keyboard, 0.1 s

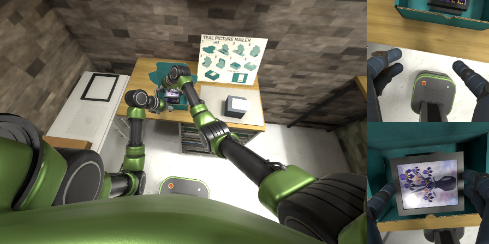R -70 713 583, 6 96 27, 99 -3 -9, 94, tips 0 -54 146, 12 56 147, -12 57 147. L -117 679 422, 1 94 34, 100 0 -3, 71, tips 0 45 145, 12 -44 146, -12 -43 146. Base. Camera 815, 0 89 46, 100 0 0

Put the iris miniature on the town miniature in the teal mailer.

R> f9 w1 x15
